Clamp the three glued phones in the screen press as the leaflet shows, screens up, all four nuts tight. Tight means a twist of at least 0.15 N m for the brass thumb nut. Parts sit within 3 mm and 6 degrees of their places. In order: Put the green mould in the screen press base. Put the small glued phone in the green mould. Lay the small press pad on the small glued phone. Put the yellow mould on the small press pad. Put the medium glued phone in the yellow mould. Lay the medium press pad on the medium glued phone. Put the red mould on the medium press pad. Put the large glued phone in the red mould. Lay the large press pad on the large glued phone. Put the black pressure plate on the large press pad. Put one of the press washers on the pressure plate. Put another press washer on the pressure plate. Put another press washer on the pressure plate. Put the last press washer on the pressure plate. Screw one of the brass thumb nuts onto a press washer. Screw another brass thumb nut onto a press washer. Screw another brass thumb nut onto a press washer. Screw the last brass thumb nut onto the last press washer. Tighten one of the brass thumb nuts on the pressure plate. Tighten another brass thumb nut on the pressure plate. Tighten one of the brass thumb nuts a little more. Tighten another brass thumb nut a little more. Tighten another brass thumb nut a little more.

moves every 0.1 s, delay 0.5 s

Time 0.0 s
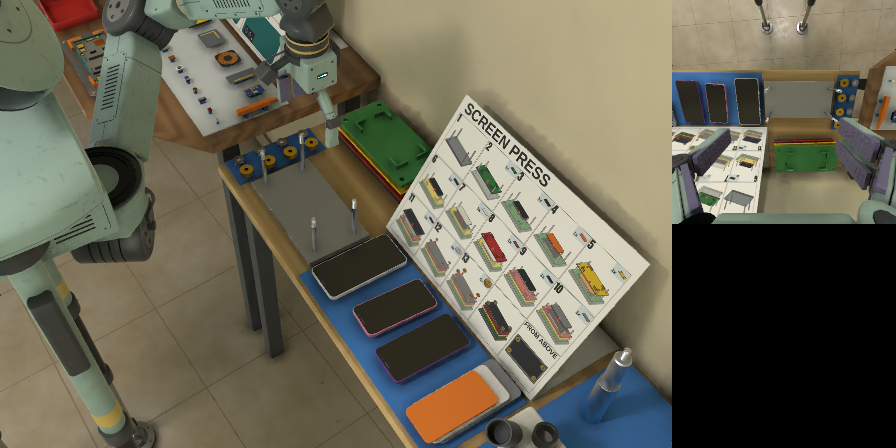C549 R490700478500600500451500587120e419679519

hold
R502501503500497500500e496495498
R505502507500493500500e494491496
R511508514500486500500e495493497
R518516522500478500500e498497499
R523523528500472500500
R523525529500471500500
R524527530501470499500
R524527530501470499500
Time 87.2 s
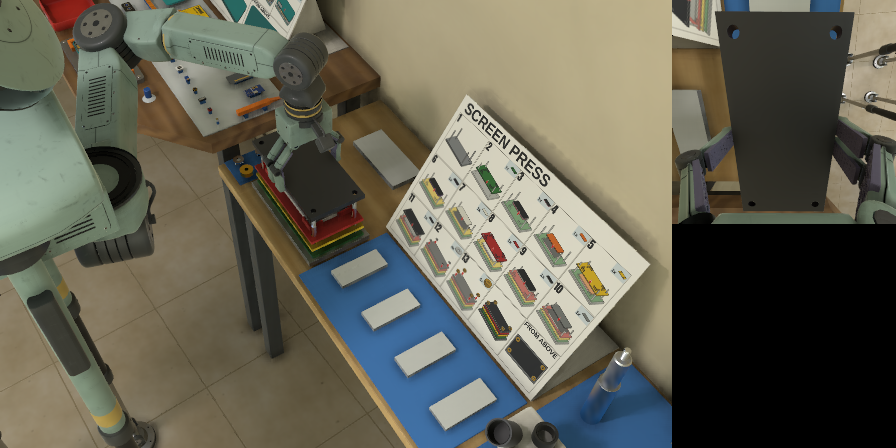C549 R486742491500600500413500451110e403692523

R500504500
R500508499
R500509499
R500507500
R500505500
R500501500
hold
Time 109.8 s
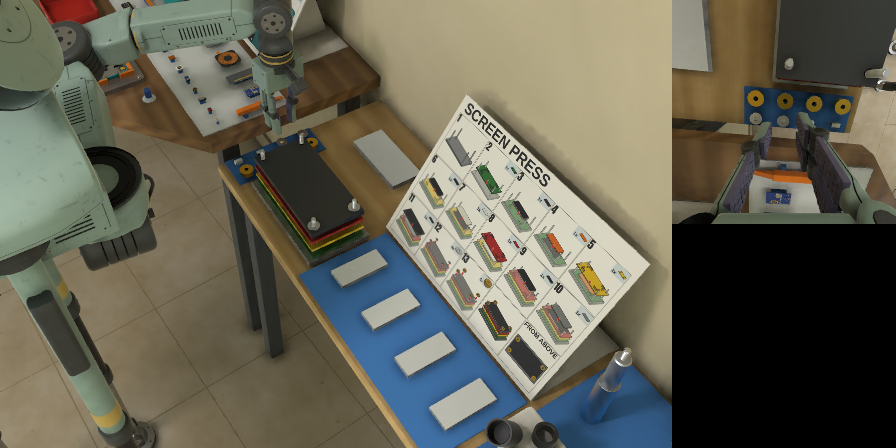C549 R473750535500600499418500443031e384700521

hold
hold
hold
R500505500
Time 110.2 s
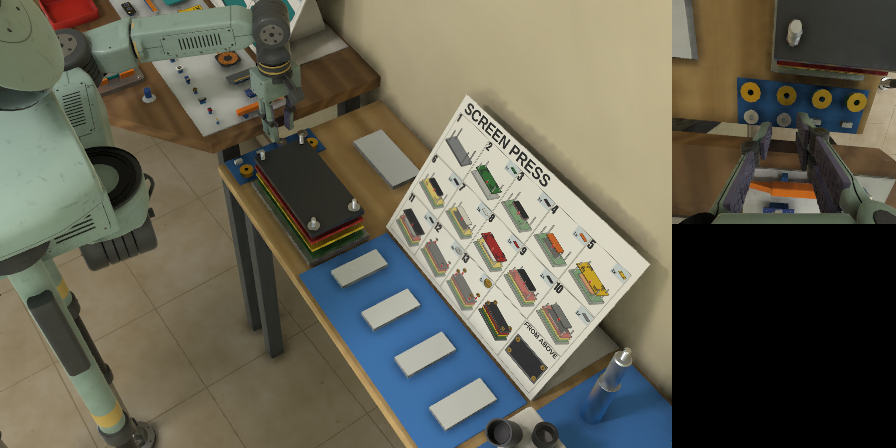C549 R472756537500600500418500443031e383703521

R500510500
R500516500
R500517500
R500514500
R500510500
hold
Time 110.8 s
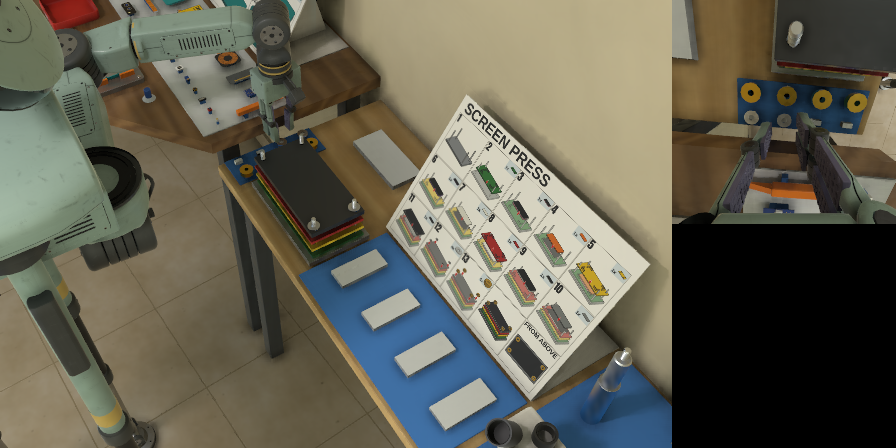C549 R472757536500600500418500443031e383704521

hold
hold
R500500500500500500485
hold
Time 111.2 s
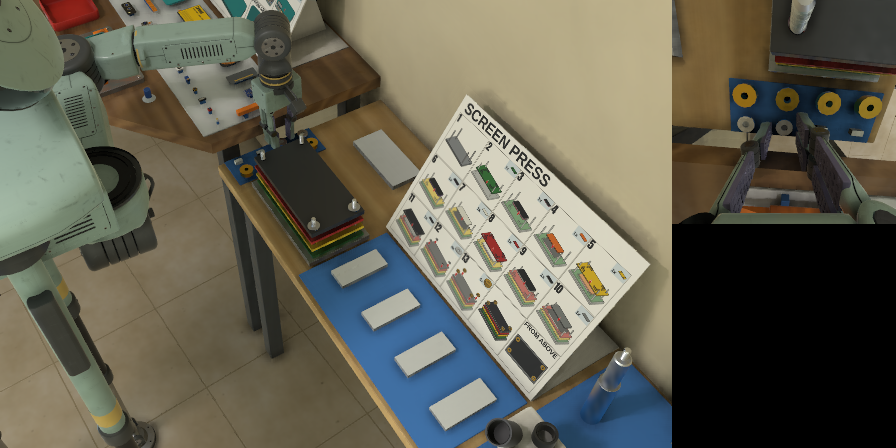C549 R472764536500600500418500443031e383707521

hold
hold
hold
hold
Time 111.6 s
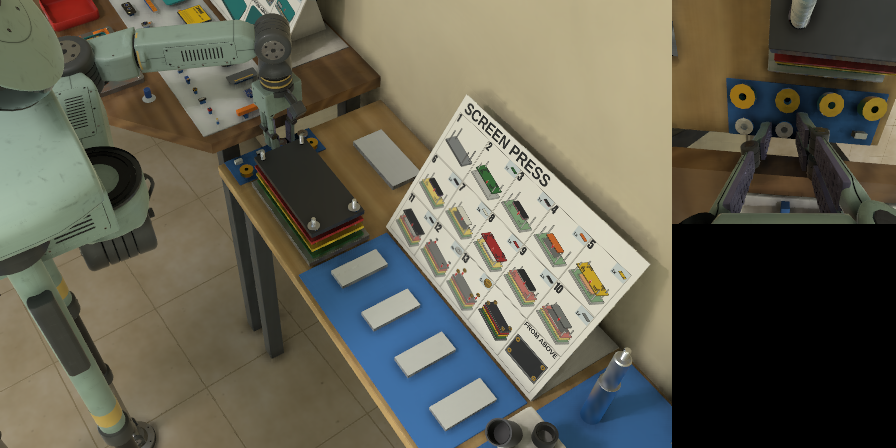C549 R472764536500600500418500443030e383707521

R500500500500500500495
hold
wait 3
R500493500
R501484498
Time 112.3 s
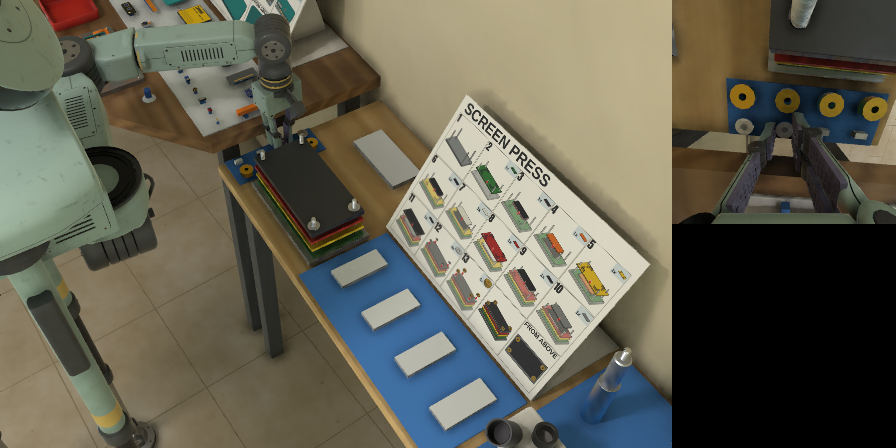C549 R472764536500600500418500443020e383707521

R505471493
R509462486
R512457482
R514457479
R515458477
R516461475
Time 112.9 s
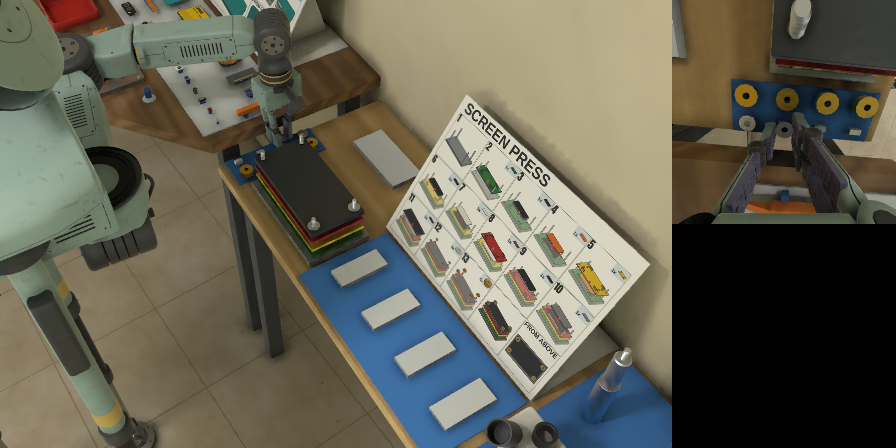C549 R473758535500600500418500443020e384704521

R515469476
R513479480
R508494487
R504504494
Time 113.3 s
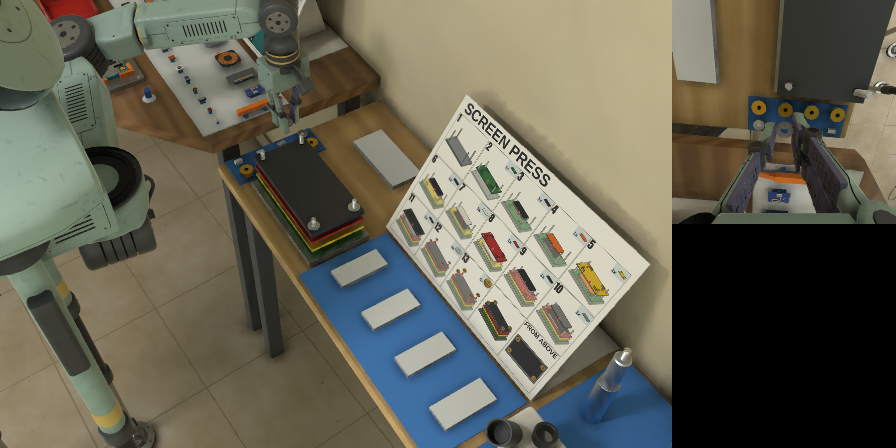C549 R478740527500600500418500443020e389694521

R501507498
hold
R500501500
hold
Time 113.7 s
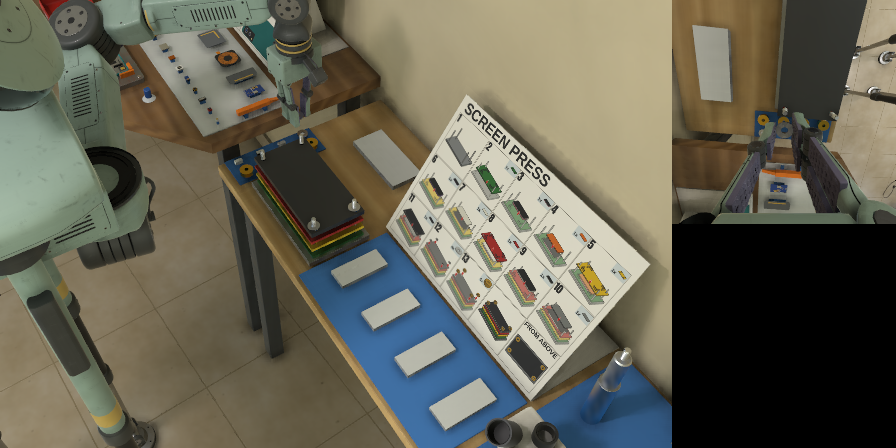C549 R483731518500600500418500443020e395688521

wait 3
R500508500
R500517499
R500520500
R500518500
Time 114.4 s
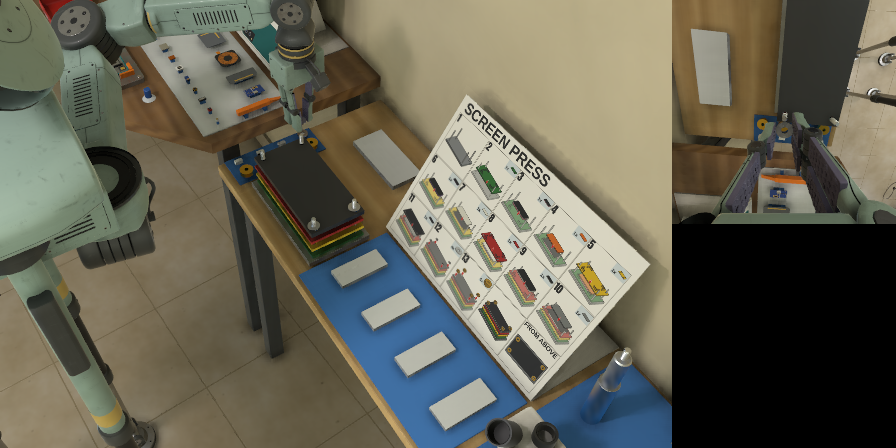C549 R484733518500600500418500443020e395689521

R500512500
R500507500
R500505500
R500504500
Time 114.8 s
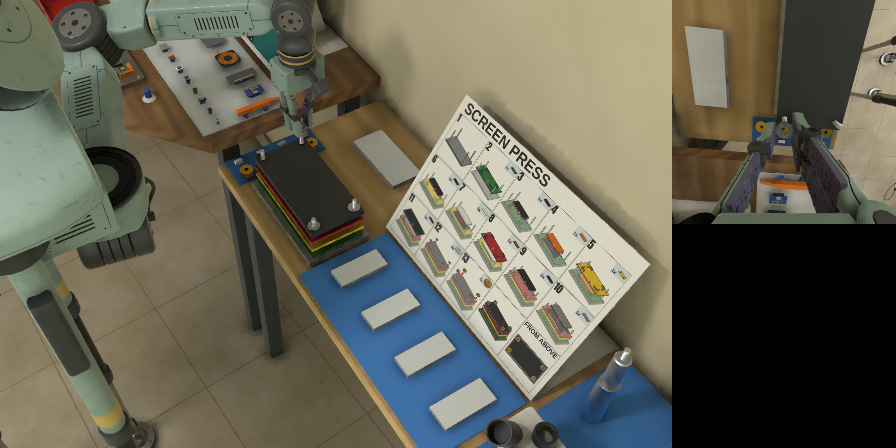C549 R484738518500600500418500443020e394691522

R500503500
R500501500
hold
hold
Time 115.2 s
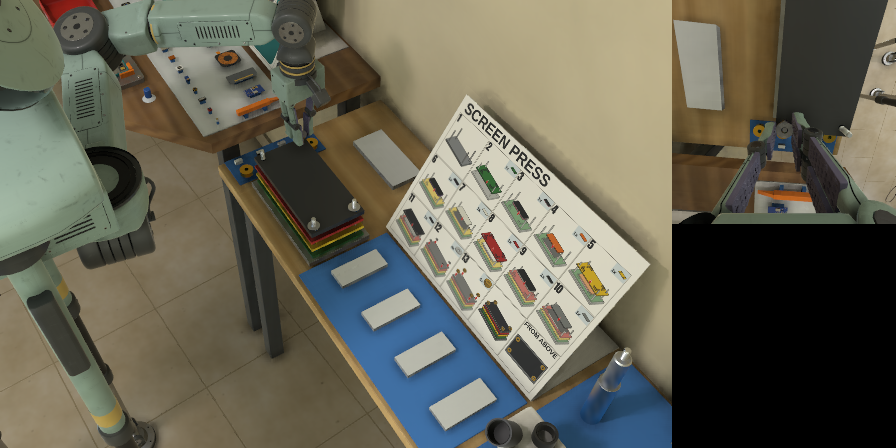C549 R484742518500600500418500443020e394693522

R500502500
R500506500
R500508500
R500507500500500500515
R500504499500500500513
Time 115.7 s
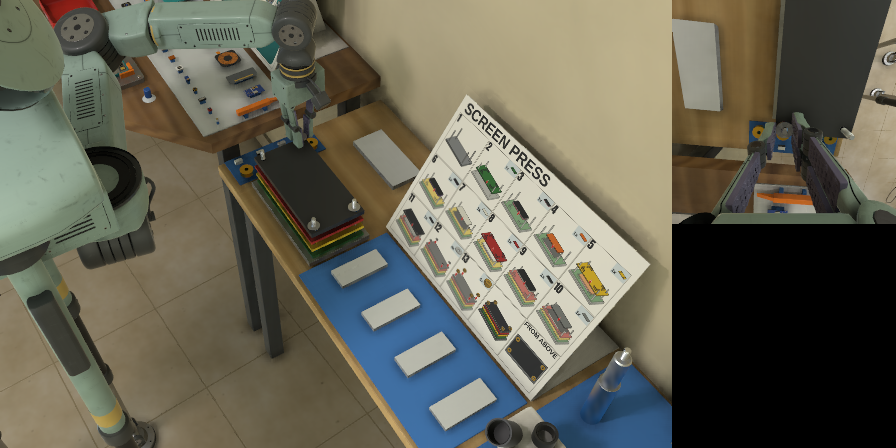C549 R484743518500600500418500443020e394693522

hold
hold
hold
hold
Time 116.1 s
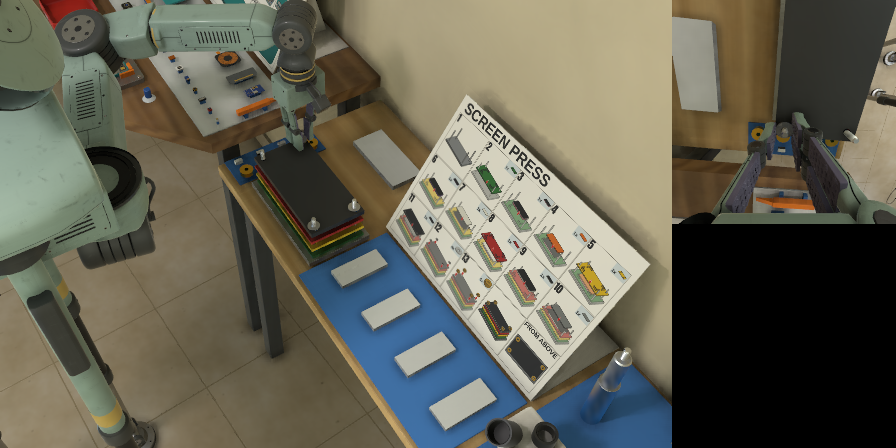C549 R484745518500600500418500443020e394695522

R500491501
R499482503
R499475512500501500503
R499475522
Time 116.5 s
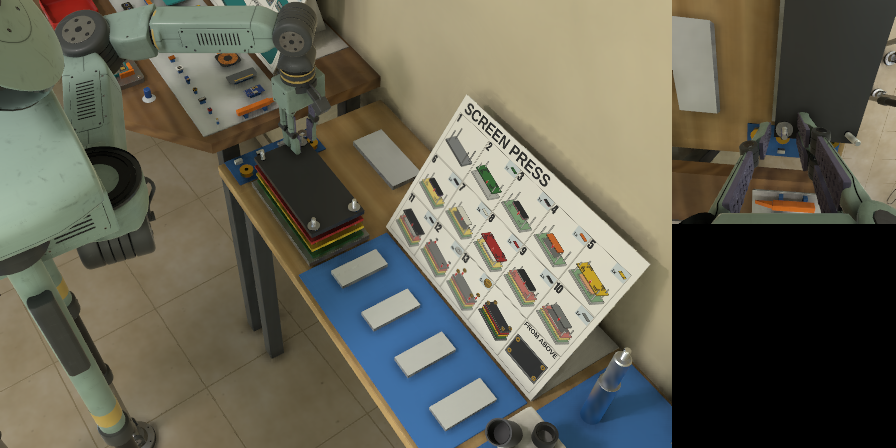C549 R484746517500600500418500443033e394695522

R498490534500500500497
R498509543
R498526544
R499533539
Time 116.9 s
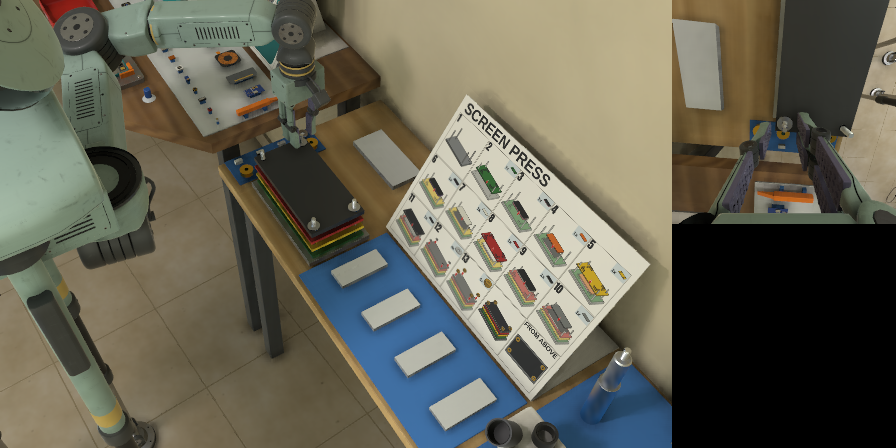C549 R483739520500600500418500443034e394692522

R499531525
R500524512
R500513504
R500506501
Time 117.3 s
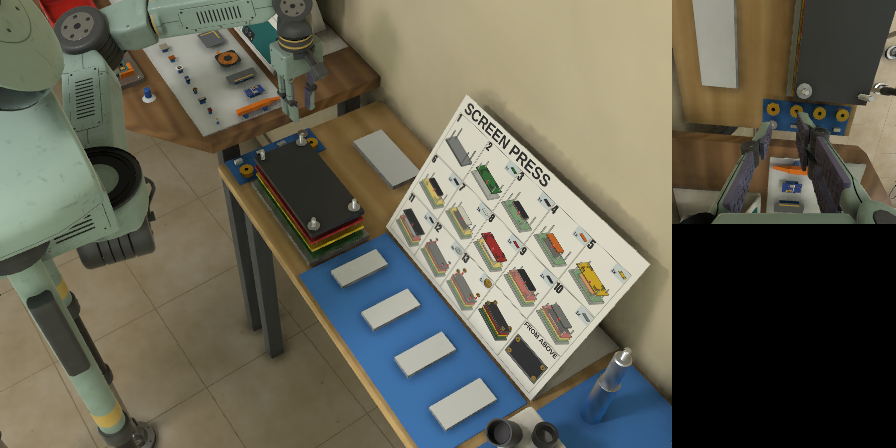C549 R483739533500600500418500443031e394693522

hold
hold
R501500500
hold
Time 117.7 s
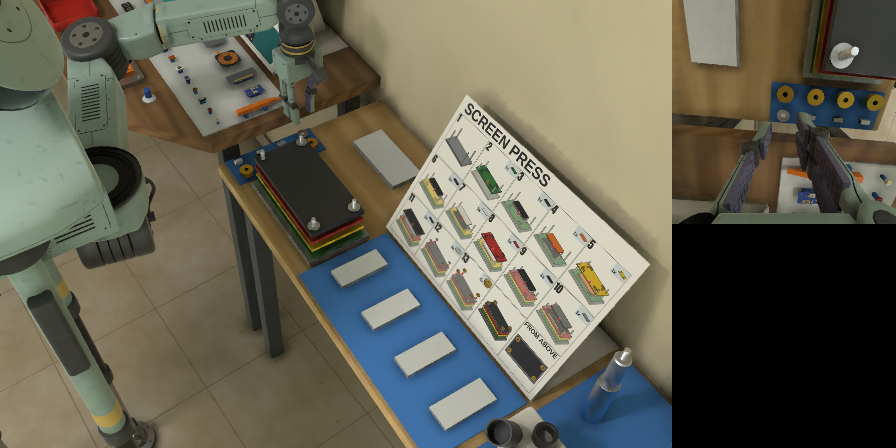C549 R483751543500600500418500443031e395700524

hold
hold
R500508500
R500517500
R500526500
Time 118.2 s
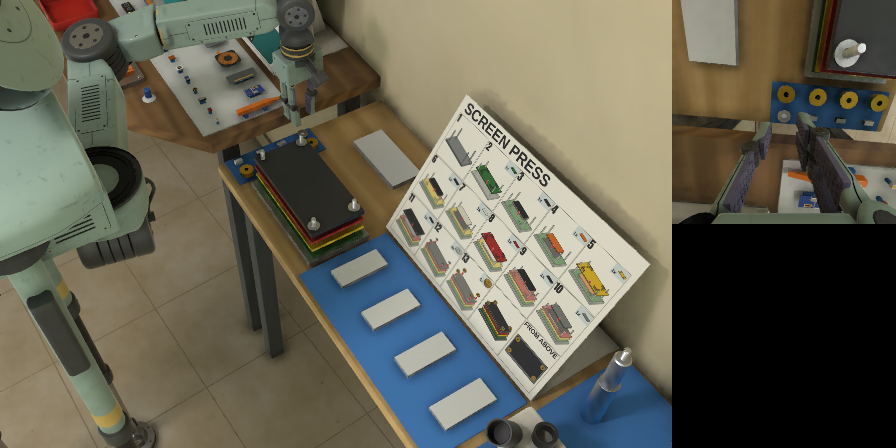C549 R483751543500600500418500443031e395700524

R500527500
R500522500
R500515500
R500507500
hold
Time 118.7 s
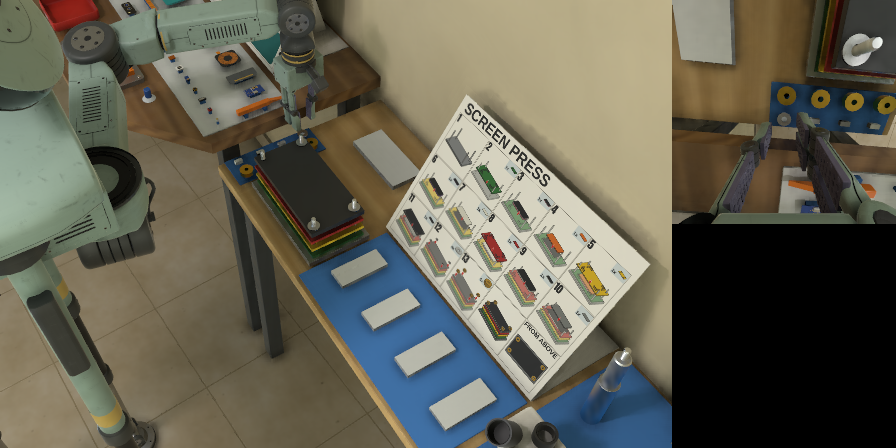C549 R483757543500600500418500443031e395703524

hold
R500500500500500500485
hold
hold
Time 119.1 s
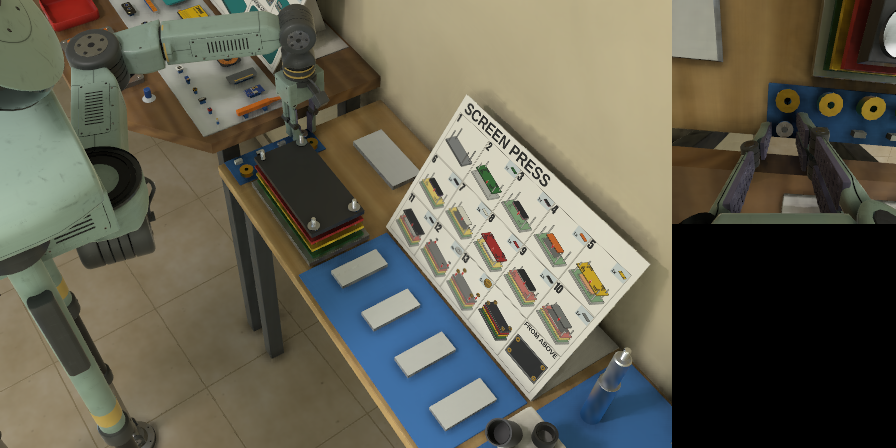C549 R483764542500600500418500443031e394706524

hold
hold
hold
R500500500500500500495
hold
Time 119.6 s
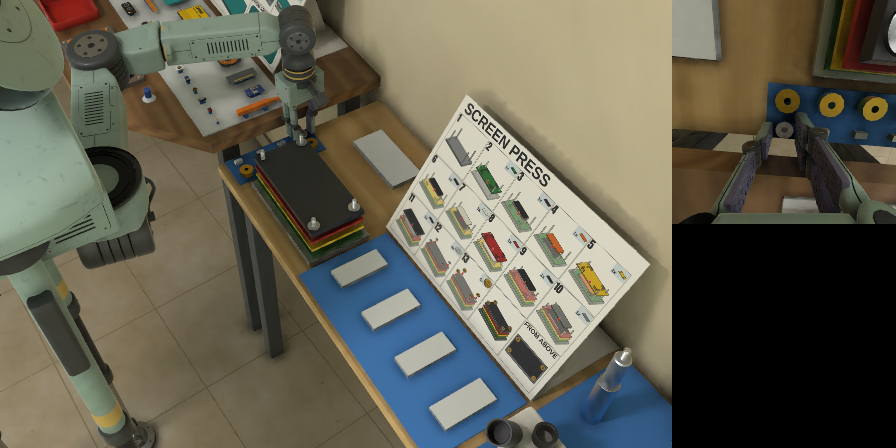C549 R483764543500600500418500443022e394706524

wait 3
R499493499
R498485496
R494474488
R490467479
R487463472
